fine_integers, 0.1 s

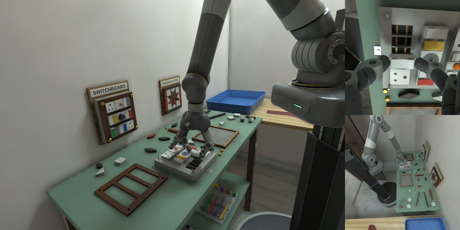R 464 -36 910, 3 -2 -100, 79 -62 4, 39, tips 0 -33 175, 30 103 173, 0 30 178, -30 96 176. Base. Camera 532 602 1291, 2 -94 -33, -100 0 -8
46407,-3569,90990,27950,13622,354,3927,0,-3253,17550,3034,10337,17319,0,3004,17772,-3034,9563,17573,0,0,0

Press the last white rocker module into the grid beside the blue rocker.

46424,-3466,90344,27968,13632,156,2475,0,-2098,17262,3034,10848,16992,0,1104,17210,-3034,9524,17590,-4,0,0
